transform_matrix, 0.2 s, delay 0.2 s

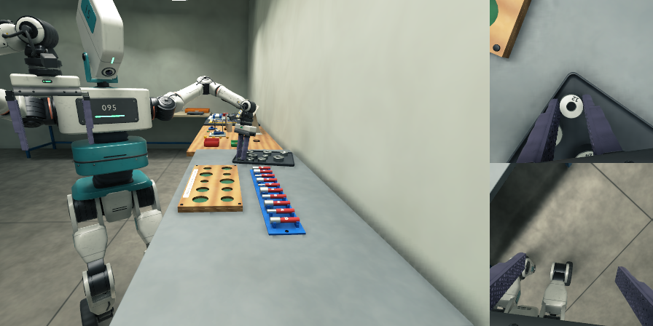R 420 -160 225, 0 0 -100, 0 -100 0, 128. L 198 575 31, 0 -17 -99, -100 0 0, 33. Base. Camera 1215 -134 367, -78 56 -29, 58 81 2
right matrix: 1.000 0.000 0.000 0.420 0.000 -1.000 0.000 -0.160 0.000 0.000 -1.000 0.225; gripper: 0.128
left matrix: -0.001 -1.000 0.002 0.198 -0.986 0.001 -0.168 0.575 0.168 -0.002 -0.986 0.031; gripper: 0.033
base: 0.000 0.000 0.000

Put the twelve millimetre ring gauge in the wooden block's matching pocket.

left matrix: -0.001 -1.000 0.002 0.207 -0.986 0.001 -0.168 0.564 0.168 -0.002 -0.986 0.059; gripper: 0.024
